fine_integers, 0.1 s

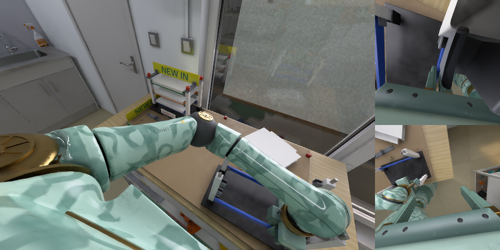R 324 -298 411, 0 0 -100, 0 -100 0, 110. L 306 -125 123, 0 0 -100, -99 -13 0, 7. Base. Head 34 45. Camera 100 45 641, 58 40 -71, 57 -82 0
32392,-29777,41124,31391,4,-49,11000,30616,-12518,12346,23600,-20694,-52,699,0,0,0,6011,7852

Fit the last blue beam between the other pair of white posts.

32380,-29759,41132,31388,4,-50,11000,31042,-12753,12207,23649,-20640,-29,0,0,-6,0,6005,7853
